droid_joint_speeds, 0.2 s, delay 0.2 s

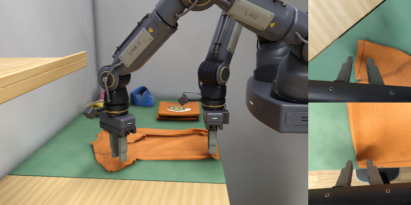R joints -63 76 -14 93 7 29 48, 304 166 819, 0 0 -100, 5 -100 0, 28. L joints 12 62 6 75 -36 46 65, 566 251 823, -1 0 -100, 74 -67 -1, 28. Torso joints 586. Base. Camera 355 1081 1192, 13 -96 -25, -99 -12 -2

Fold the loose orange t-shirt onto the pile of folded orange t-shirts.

[0.01, 0.06, 0.01, -0.02, 0.00, -0.04, 0.00, 0.75, 0.01, 0.05, -0.02, -0.02, 0.00, -0.04, 0.00, 0.75, 0.000, 0.000, 0.000, 0.00]
